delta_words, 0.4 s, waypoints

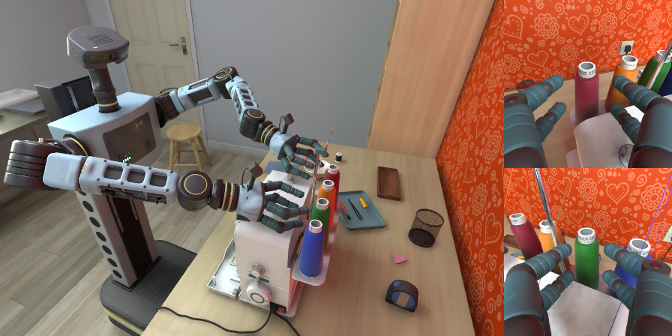R 87 417 477, 96 26 4, 5 0 -100, 35, tips 19 -25 131, 19 25 131, -19 26 131, -19 -25 131. L 154 415 648, 74 26 -62, -65 0 -76, 54, tips 19 35 131, 19 -35 131, -19 -35 131, -19 35 131. Base. Camera 743, -1 55 84, 100 3 0

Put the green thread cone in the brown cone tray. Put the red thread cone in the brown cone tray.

R right 43 down 11 away 4 close 1t500500500i500500500m500499500r500500500 L right 35 down 11 near 28 close 1t500501500i500500500m500499499r500500500 B500500500
